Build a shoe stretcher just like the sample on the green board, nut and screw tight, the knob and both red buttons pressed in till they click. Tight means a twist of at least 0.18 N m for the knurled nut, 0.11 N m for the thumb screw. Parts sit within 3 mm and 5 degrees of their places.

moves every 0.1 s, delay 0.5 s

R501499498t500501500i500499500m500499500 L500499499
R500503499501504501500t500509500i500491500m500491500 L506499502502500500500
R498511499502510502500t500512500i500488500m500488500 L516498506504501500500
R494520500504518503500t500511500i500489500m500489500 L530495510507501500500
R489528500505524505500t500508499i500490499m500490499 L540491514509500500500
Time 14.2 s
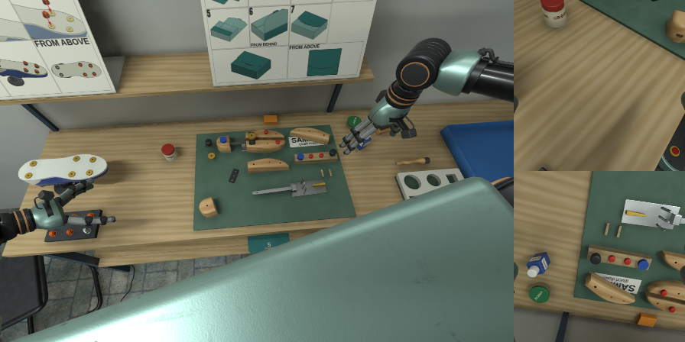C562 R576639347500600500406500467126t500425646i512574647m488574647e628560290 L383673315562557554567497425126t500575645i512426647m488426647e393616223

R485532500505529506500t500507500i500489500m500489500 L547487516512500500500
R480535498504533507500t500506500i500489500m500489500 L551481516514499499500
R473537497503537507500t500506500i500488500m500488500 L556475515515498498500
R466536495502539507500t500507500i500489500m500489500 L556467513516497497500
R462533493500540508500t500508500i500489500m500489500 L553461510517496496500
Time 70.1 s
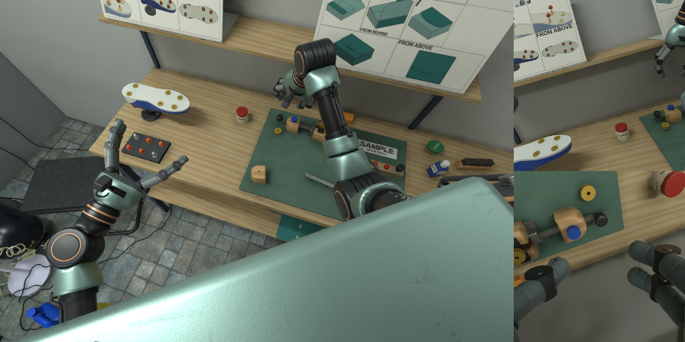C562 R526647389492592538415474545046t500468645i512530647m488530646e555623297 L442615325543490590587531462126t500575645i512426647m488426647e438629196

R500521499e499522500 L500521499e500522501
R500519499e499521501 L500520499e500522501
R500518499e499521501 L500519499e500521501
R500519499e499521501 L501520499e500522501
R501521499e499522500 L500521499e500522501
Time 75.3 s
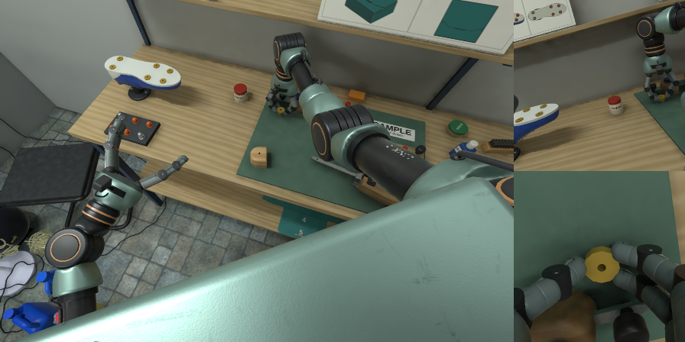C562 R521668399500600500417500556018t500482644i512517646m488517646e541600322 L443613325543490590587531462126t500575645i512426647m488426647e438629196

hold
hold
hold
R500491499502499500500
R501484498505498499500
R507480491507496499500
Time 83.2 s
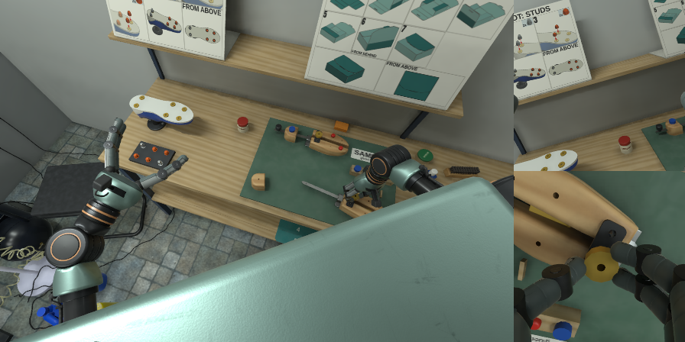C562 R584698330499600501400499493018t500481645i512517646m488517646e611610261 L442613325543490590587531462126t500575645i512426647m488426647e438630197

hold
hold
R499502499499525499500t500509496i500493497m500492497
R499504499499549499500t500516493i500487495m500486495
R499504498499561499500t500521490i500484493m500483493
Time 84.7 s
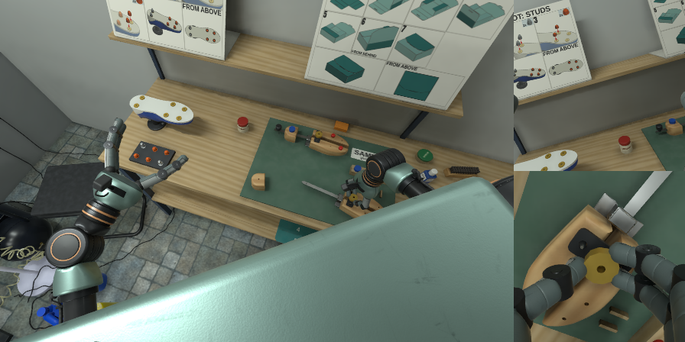C562 R583701330500600500497500600016t500482644i512515645m488516645e608613261 L442613325543489590587531462126t500575645i512426647m488426647e438630197

R499502500500561501500
R499502500500561500500
R499502500500561500500
R499502500500560500500
R500502501500561501500
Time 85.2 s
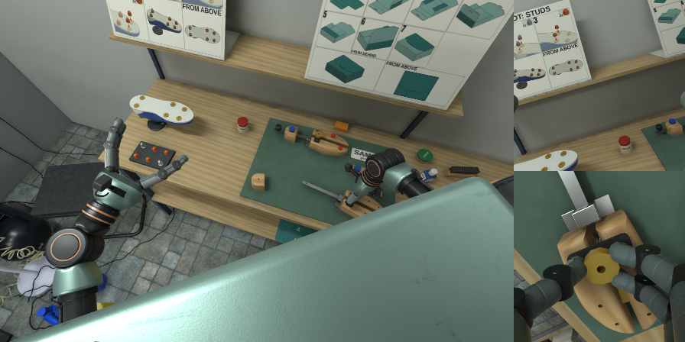C562 R583701330500600500586500551016t500483644i512515645m488516645e607613261 L442613325543489590587531462126t500575645i512426647m488426647e438630197

R500501500500553500500t500513495i500490497m500490497
R500497500500535500500t500503499i500498499m500497499
R499494500500511500500t500499500i500501500m500501500
R499494500500479500500t500498500i500502500m500502500
R499495499500453500500t500497500i500503500m500503500
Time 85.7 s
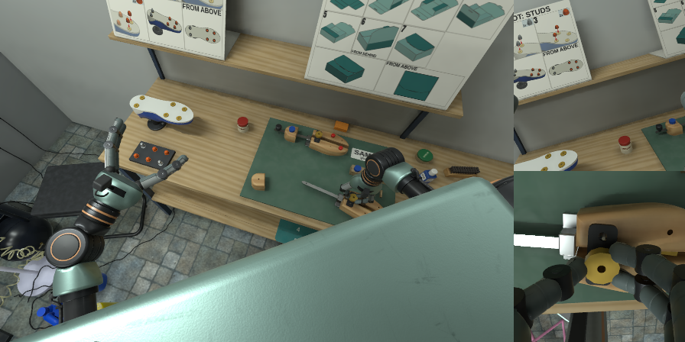C562 R583701331500600500586500449016t500483644i512516645m488516645e607613261 L442613325543489590587531462126t500575645i512426647m488426647e438630197

R499497498500442500500
R499499497500440500500t500498499i500502499m500502499
R499499498500441500500m500501499
R500499498500441500500
R500499498500441500500t500499501i500502501m500502501
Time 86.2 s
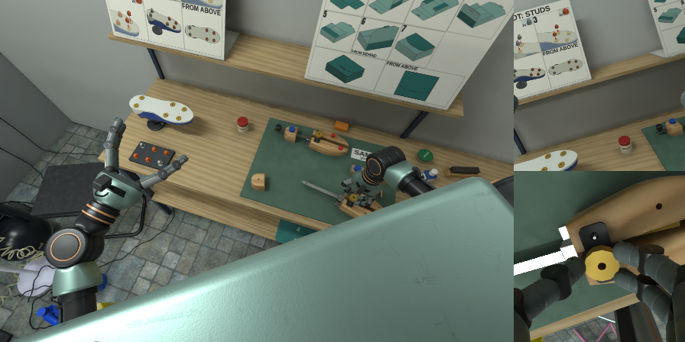C562 R583699330500600500587500450022t500480645i512519646m488520646e608612261 L442613325543490590587531462126t500575645i512426647m488426647e438630196

R500499498500440500500t500498501i500502501
R500499499500440500500t500498501i500502501m500503501
R501499499500441500500i500502501
R501499498500440500500t500499501
R501499498500440500500
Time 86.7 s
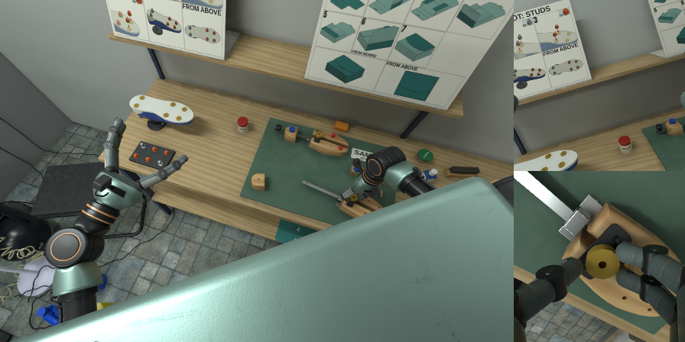C562 R583699330500600500586500551026t500478644i512521645m488521645e609612260 L442613325543490590587531462126t500575645i512426647m488426647e438630196

R501499499500440500500t500499500
R501500500500441500500
R501500500500440500500
R500499500500440500500
R500499500500440500500
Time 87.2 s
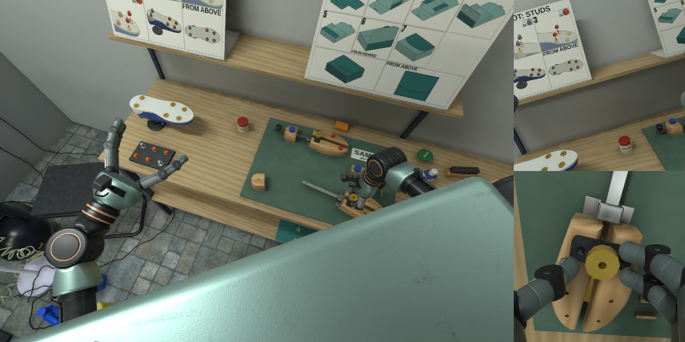C562 R583699330500600500496500600031t500475646i512523647m488524646e609611260 L442613325543490590587531462126t500575645i512426647m488426647e438630197

R500499500500441500500
R500499500500440500500
R500499500500440500500
R500499500500441499500
R499499500500441500500
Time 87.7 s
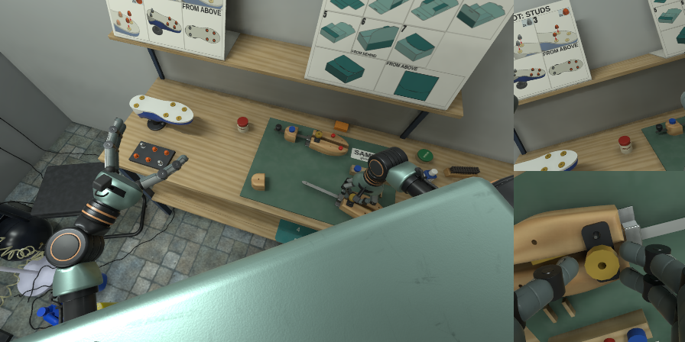C562 R584699330500600500416500555032t500475645i512523647m488524646e609611261 L442613325543490590587531462126t500575645i512426647m488426647e438630197

R498499500500440500500
R499499501500440500500
R499499501500444500500t500504500i500496500m500497500
R500499500500460500500t500509500i500495500m500491500
R500499499501480500500t500504500i500495500m500496500
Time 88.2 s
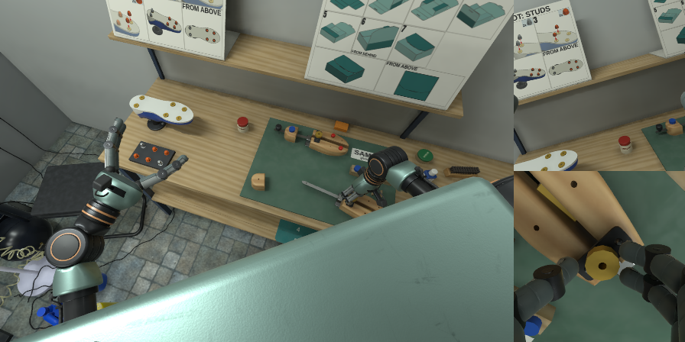C562 R584699330500600500411500454032t500475645i512523647m488524646e609611261 L442613325543490590587531462126t500575645i512426647m488426647e438630197

R500499499501493500500t500504500i500495500m500496500
Ri500498500m500499500
Rt500509497i500493498m500493498
Rt500516494i500488495m500488496
Rt500519491i500484493m500484494
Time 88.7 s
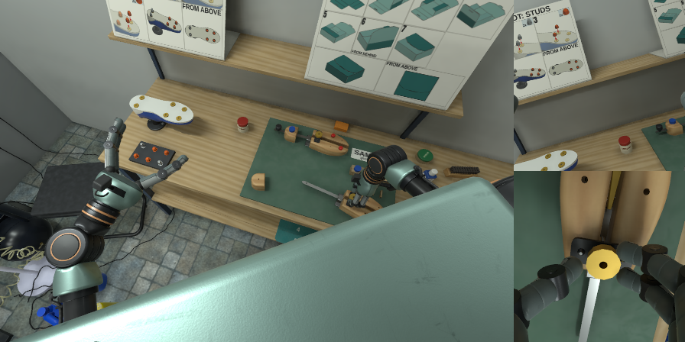C562 R583699331500600499480499402023t500480645i512521647m488520646e609612262 L442613325543490590587531462126t500575645i512426647m488426647e438630196

hold
Rt500518492i500484494m500483494
R499499500t500518492i500483494m500483493
Rt500519492m500482493
Rt500519491
Ri500482493
Rt500517492
R500503500499513500500t500511495i500486495m500487495
R501505499499537500500t500510496i500487496m500488496
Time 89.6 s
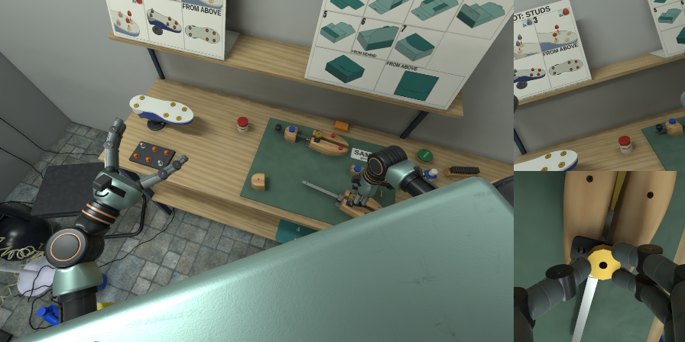C562 R583699331500600500483500401015t500485644i512518646m488517646e609612262 L442613325543490590587531462126t500575645i512426647m488426647e438630197

R502506499499555500500t500509496i500488495m500489496
R502506498499560500500t500508497i500489496m500490497
R502506498499561500500t500507498i500490497m500491497
R503506497500562500500i500491497
R502506496500562501500t500506498m500492497
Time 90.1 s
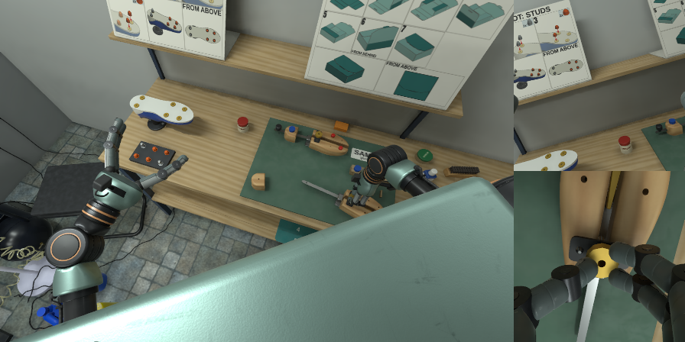C562 R584699332500600500462500408008t500490642i512516646m488515645e609612262 L442613325543489590587531462126t500575645i512426647m488426647e438630197

R502506496499562501500i500492497
R502506496499562501500t500505498m500493497
R501506495499561501500m500493498
R500506495499561501500t500504499
R500506495499560501500t500505499
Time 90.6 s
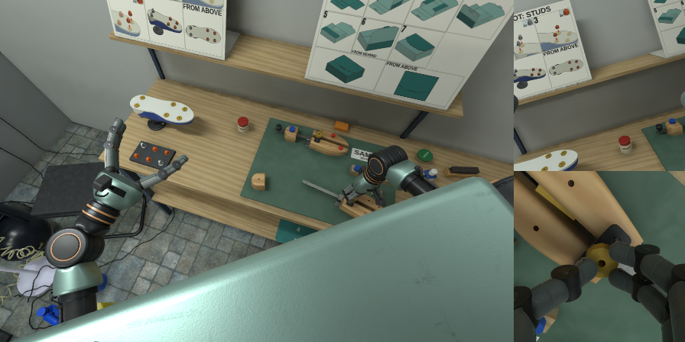C562 R584699331500600501401500488008t500490642i512516646m488514646e610611262 L443613325543489590587531462126t500575645i512426647m488426647e438630197

R499506495500561501500
R498506495500561501500
R498506495500562501500
R498507496499561501500
R497507496499560501500t500503499i500493498m500493498
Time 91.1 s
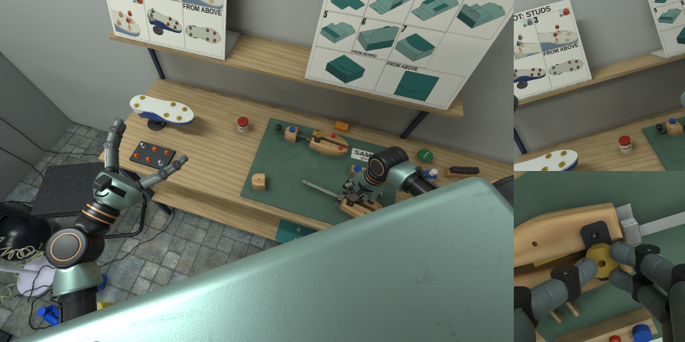C562 R584699330500600500434500575008t500490642i512516646m488515646e610611261 L442613325543489590587531462126t500575645i512426647m488426647e438630197

R497507497499560501500
R497506498500560500500m500493498
R497506498500560500500
R497506499500562501500
R498506499500561501500
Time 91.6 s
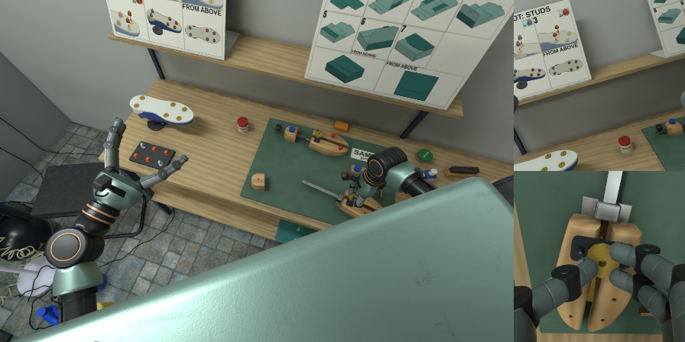C562 R583699330500600501544499590008t500490642i512516646m488515646e609612261 L442613325543489590587531462126t500575645i512426647m488426647e438630197

R498506500500562501500
R498505499499549501500t500502500i500496499m500496499
R498502499499530501500t500501500i500500501m500500501
R498500498500501500500t500498500i500502500m500502500
R498500497500470500500t500497500i500503500m500503500
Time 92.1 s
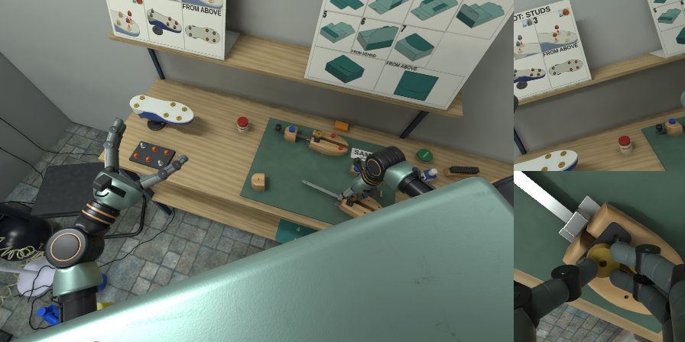C562 R583699331501600501600499505008t500490642i512516646m488516646e608612261 L442613325543489590587531462126t500575645i512426647m488426647e438630197

R498501496500449500500t500495500i500504499m500504499
R499501496500441500500t500490502i500506500m500507500
R500501497500440500500t500486503i500506500m500508500
R501500498499439500500t500485503i500505500m500508501
R501500498499440500500t500493502i500502500m500503501
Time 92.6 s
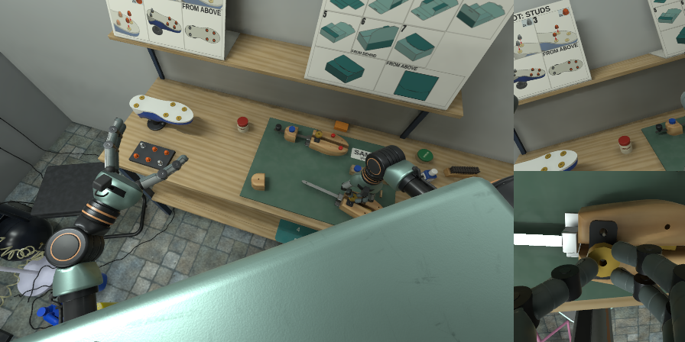C562 R582699330501600500598499478011t500490642i512519647m488517646e608612261 L442613325543490590587531462126t500575645i512426647m488426647e438630196

R501499498500441500500i500499500m500500501
R502499497500441500500m500498500
R502499498500440500500
R502499499500441500500
R501499500500440500500
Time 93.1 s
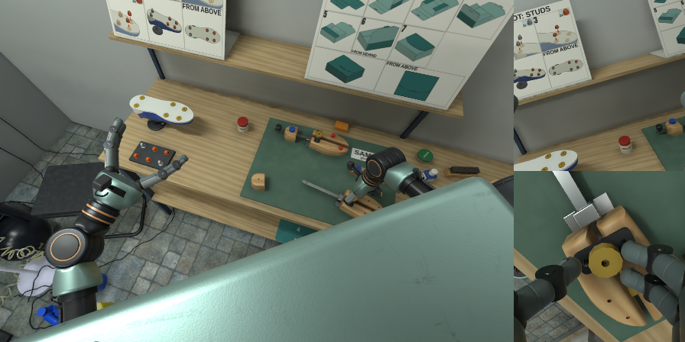C562 R582699330500600500567500575034t500474645i512526646m488526647e609612260 L442613325543490590587531462126t500575645i512426647m488426647e438630196

R501499500500440500500
R501500501500439500500
R501499501500439500500
R500499501500440500500
R500499500500441500500
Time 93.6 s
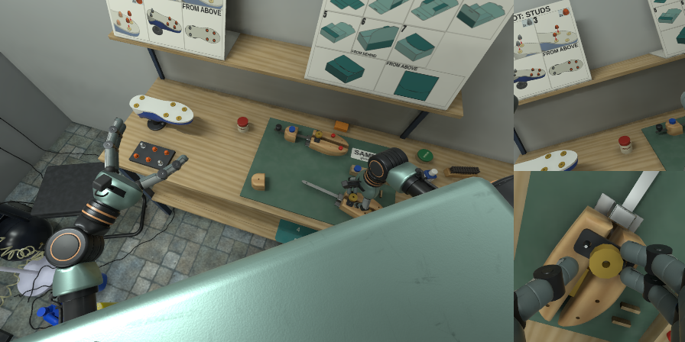C562 R584699329500600500479500598032t500475645i512524646m488524647e610611260 L442613325543490590587531462126t500575645i512426647m488426647e438630197

R499499500500441500500
R499499500500441500500
R499499500500440500500
R499500500500441500500
R498499501500439500500
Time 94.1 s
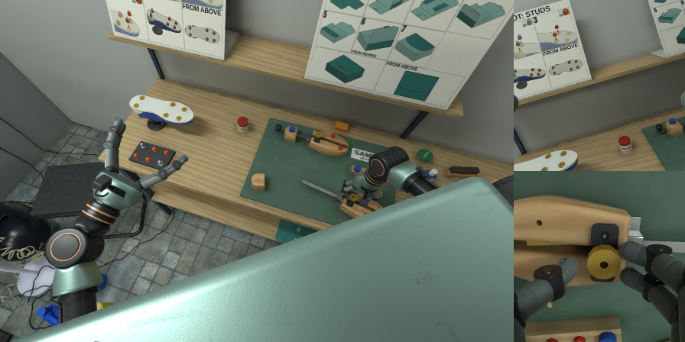C562 R584699330500600500401500517032t500475645i512524646m488524647e610611261 L442613325543490590587531462126t500575645i512426647m488426647e438630197

R498499501500439500500
R499499501501450500500t500505500i500493500m500495500
R500499500501468500500i500490500
R500499499500486499500i500495500m500495500
Rt500505500m500495500
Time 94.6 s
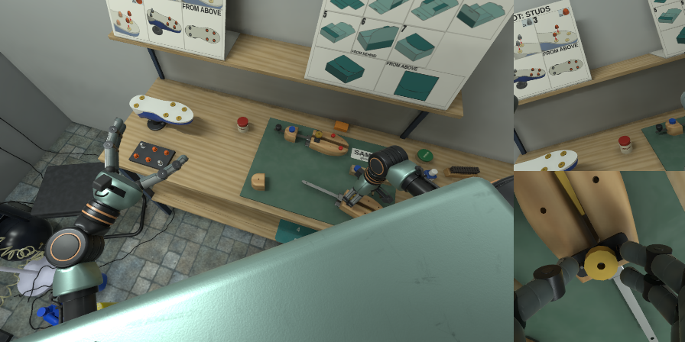C562 R584699331500600499437499422032t500475645i512524646m488524647e609612261 L442613325543490590587531462126t500575645i512426647m488426647e438630197

R499499500500499500500t500505500i500501500m500495500
Rt500499500i500499500m500499500
Rt500506497i500492498m500494498
R500501499501512500500t500514494i500486495m500488495
R501504499501535500500t500518492i500484494m500486494
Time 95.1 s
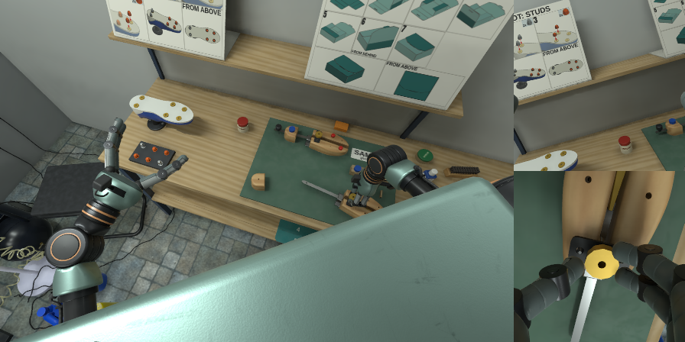C562 R583699331500600499483499401022t500480645i512518647m488519647e608612262 L442613325543490590587531462126t500575645i512426647m488426647e438630197

R501505499501553500500t500517493i500484494m500486494
R501505499500560500500t500512495i500488495m500490496
R501504498500561500500t500507498i500491497m500493498
R501505498500561500500t500503499i500495498m500497499
R501505498500562500500t500500501i500497499m500499500
R501504498500560501500
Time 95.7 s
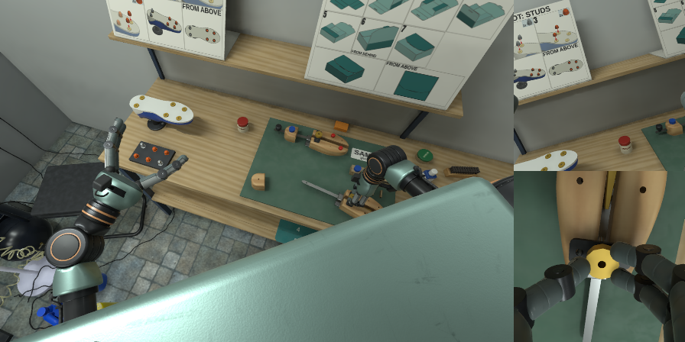C562 R584700331500600500454500411014t500485643i512516646m488516646e609612262 L442613325543489590587531462126t500575645i512426647m488426647e438630197

R501504498500561501500t500502500
R501504498500561501500t500504499m500497500
R500503498499562500500t500506498
R500502498499561500500t500507497i500495499m500496499
R500502498500561500500t500508497i500494499m500495498
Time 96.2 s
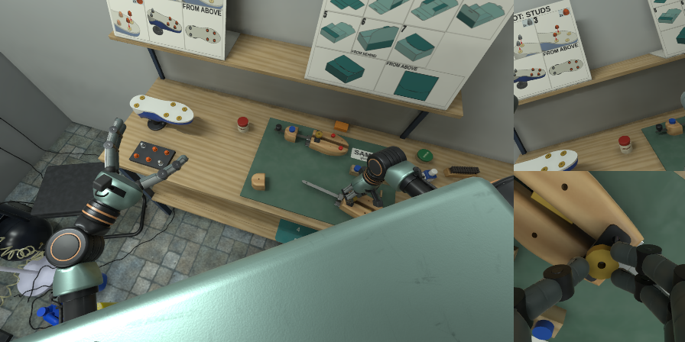C562 R584700331501600501400501497017t500483644i512517646m488517646e609612261 L442613325543489590587531462126t500575645i512426647m488426647e438630197

R500502498500561500500m500494498
R499502498500562500500t500509497i500493498m500493498
R499502498500560500500
R499502498500560500500t500511496i500491498m500492498
R499502499500562500500
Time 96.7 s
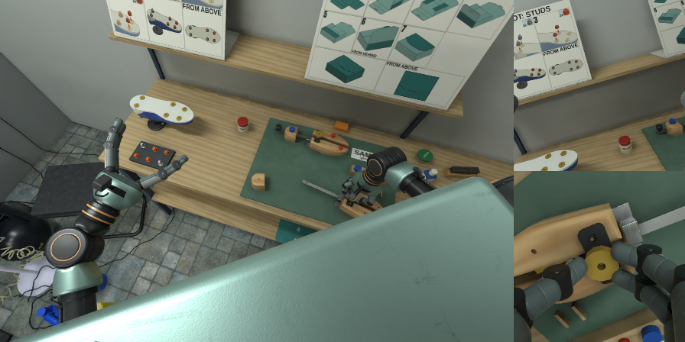C562 R584700330500600500448500586018t500482645i512517646m488517646e609612261 L442613325543489590587531462126t500575645i512426647m488426647e438630197

R499502499499561500500t500512495i500490497m500491497
R499502499500562500500
R499502499500560500500t500514494i500489496m500490496
R499502499500561501500
R500502500500562501500t500515494i500488496m500488496
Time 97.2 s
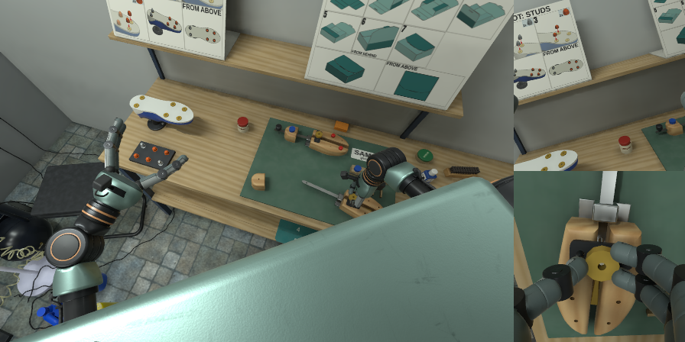C562 R583700330500600500550500587017t500483644i512517646m488517646e608612261 L442613325543490590587531462126t500575645i512426647m488426647e438630197

R500501499500553500500t500508497i500493498m500493498
R500498499500533500500t500501500i500499500m500499500
R499497499500504500500t500499500i500501500m500501500
R499498498499472500500t500497500i500503500m500503500
R499498498500450500500t500497500i500504500m500504500
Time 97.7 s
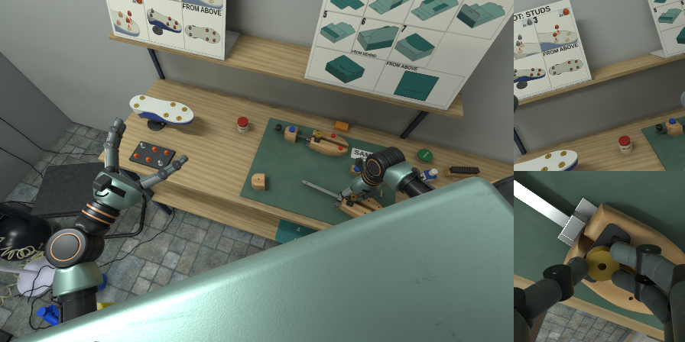C562 R583700331500600500600500498016t500483644i512516646m488517646e608613261 L442613325543490590587531462126t500575645i512426647m488426647e438630197

R500498498500442500500t500497500
R500499498500441500500m500503500
R500499498500441500500t500498500i500502500
R501499498500440500500t500498500i500502500m500502500
R501499498500441500500i500502500
